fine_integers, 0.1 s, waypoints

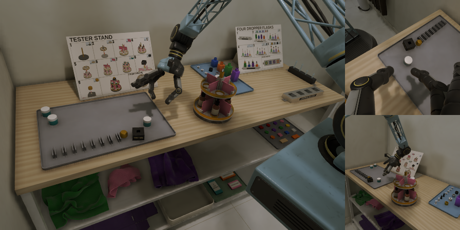R 728 65 124, -28 53 -80, 80 59 11, 43, tips 0 -34 176, 30 124 157, 0 32 178, -30 125 157. Camera 40 601 684, 60 -53 -60, -60 -79 10
72809,6462,12387,-11196,-23241,-5093,4291,0,-3439,17574,3034,12443,15701,0,3181,17801,-3034,12480,15695

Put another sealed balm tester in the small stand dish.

72322,12503,8644,-11062,-23324,-5099,4280,0,-3449,17569,3034,12441,15698,0,3190,17795,-3034,12497,15683
